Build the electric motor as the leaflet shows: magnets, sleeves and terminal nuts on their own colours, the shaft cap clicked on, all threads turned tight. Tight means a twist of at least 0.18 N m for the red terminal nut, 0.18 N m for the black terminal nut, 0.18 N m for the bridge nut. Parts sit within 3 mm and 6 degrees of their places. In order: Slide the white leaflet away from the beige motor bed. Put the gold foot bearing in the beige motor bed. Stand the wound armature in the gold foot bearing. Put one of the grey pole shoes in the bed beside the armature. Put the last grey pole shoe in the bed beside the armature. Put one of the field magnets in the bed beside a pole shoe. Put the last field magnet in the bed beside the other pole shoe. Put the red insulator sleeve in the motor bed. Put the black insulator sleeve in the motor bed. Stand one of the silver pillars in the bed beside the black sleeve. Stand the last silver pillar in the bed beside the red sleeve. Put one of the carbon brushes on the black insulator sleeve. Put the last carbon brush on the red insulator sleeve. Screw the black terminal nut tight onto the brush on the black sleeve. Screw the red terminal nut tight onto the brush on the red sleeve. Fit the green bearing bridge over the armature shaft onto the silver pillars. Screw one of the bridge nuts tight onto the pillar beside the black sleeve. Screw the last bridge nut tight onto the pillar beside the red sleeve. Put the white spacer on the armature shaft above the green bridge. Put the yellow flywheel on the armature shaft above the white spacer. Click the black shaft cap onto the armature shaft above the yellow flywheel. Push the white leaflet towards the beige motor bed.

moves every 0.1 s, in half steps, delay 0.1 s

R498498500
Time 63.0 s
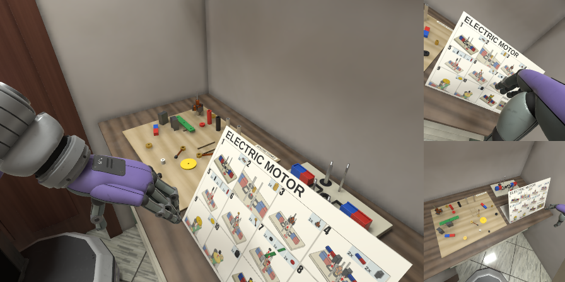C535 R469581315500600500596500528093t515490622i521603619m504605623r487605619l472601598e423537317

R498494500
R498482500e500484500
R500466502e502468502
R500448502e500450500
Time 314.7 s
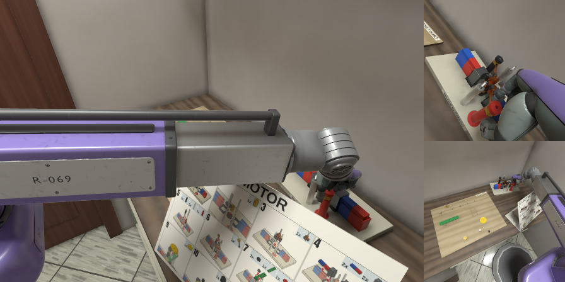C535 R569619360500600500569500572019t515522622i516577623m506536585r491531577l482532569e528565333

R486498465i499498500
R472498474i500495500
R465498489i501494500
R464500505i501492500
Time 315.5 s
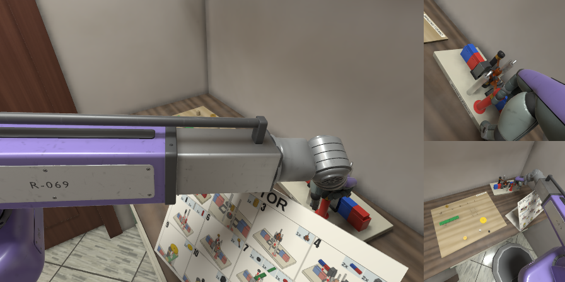C535 R563619356500600500570500572016t515522622i515570622m506536585r491531577l482532569e521566329

R524498523i500504501m500500501
R533498508i499507501
R536498493i499507501
R533500478i498508501
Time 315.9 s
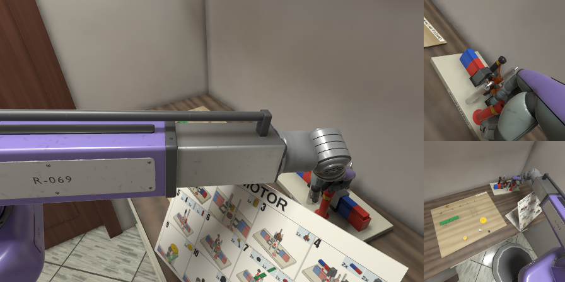C535 R566619361500600500569500572015t515522622i517568622m506536585r491531577l482532569e525566334

R523500464i498504500
R504500460i498499500
R486498465i499497500
R472498476i500495500
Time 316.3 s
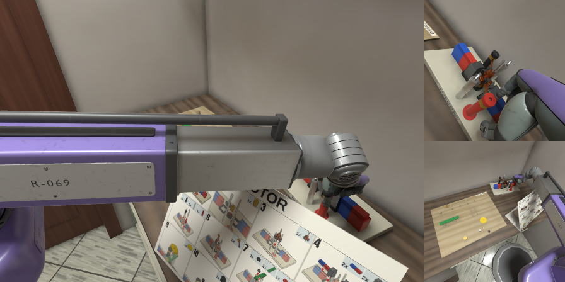C535 R571619356500600500569500572020t515522622i514579623m506536586r491531577l482532569e529566329

R465498489i501494500
R462498505i501493500
R465498522i501493499
R477500536i501496499
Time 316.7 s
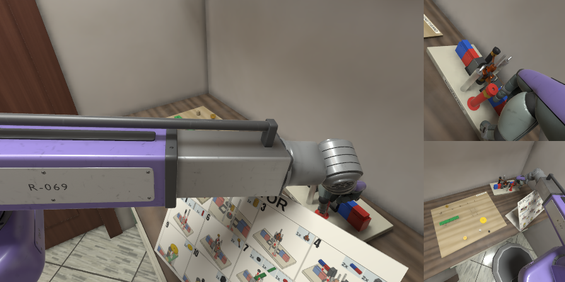C535 R566619352500600500570500571018t515522622i514574623m507536586r491531577l482532569e524566327

R493500535i501500500
R512498531i500503500
R524498523i500505501
R533498508i499507501
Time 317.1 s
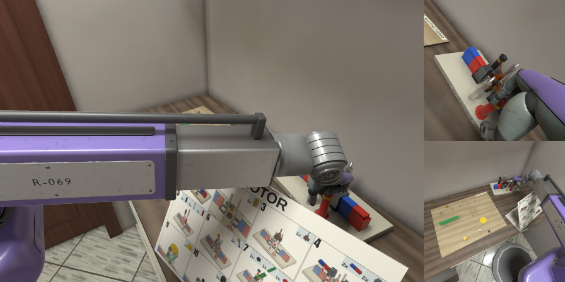C535 R563619359500600500569500572014t515522622i516567622m507536586r491531577l482532569e522566332

R536498493i499509501
R531498475i498508500
R521498465i498503500
R503498462i498499500
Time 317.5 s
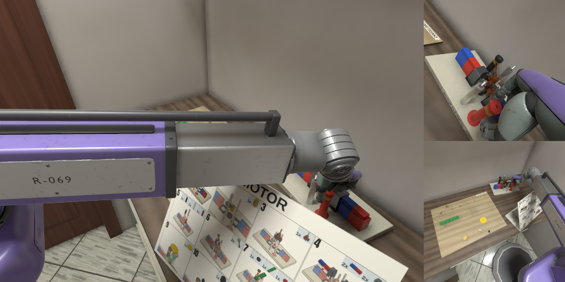C535 R569619360500600500569500572020t515522622i516578623m506536586r491531577l482532569e528566332

R488498467i499497500
R472500474i500494500
R464498487i501493500
R462498505i501491500
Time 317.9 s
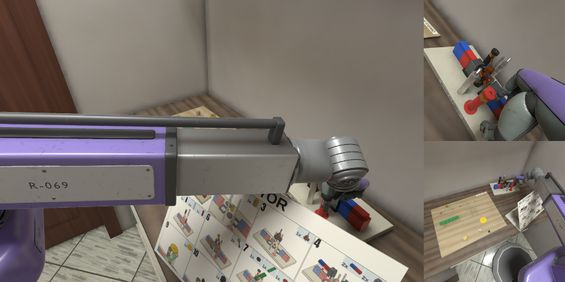C535 R569619353500600500570500572021t515522622i513580623m507536586r491531577l482532569e527566327

R465498522i501492499
R477500536i501496499
R495498536i501500500
R512498531i500503501
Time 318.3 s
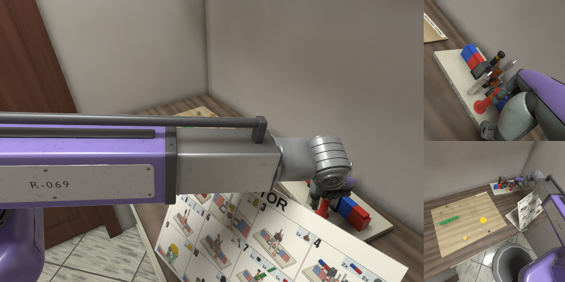C535 R563619356500600500570500572016t515522622i515570622m507536586r491531577l482532569e521566329

R524498523i500505501
R533498508t500499500i499508500
R537498497i499509500
R533498496i498509500
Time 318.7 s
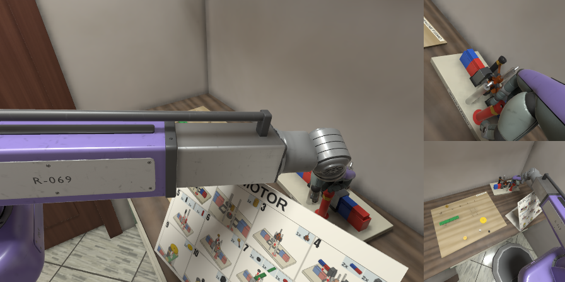C535 R566619361500600500569500572015t515522622i517568623m506536586r491531577l482532569e525566334

R524500501i497504500
R511500504i499500500l500501501
R504498503i500497500m500500501r501500500
hold
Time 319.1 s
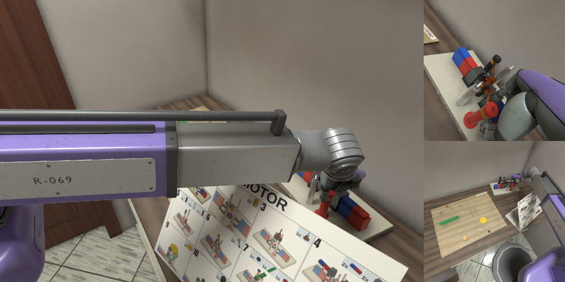C535 R571619361500600500569500572020t515521622i514577623m507536586r491531578l482532569e530566334

Rl500500501
hold
R498498489r499500500
R495498471
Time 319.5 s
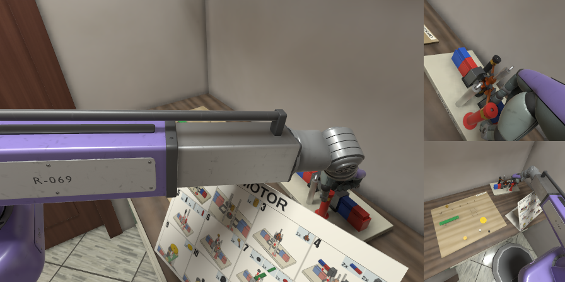C535 R571619361500600500569500572019t515521622i515574623m507536587r492531578l482532570e530566334

R492498458
R486500459
R477500469
R467498481i501494500
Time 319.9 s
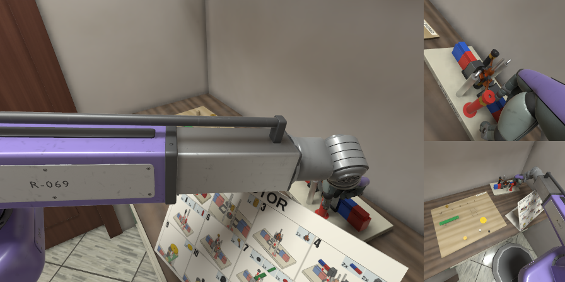C535 R570619355500600500570500572021t515521622i514579623m507536587r491531578l481532570e529566329

R462498497i502492500
R461498513i502491500
R470498531i502493500
R485498536i501499500
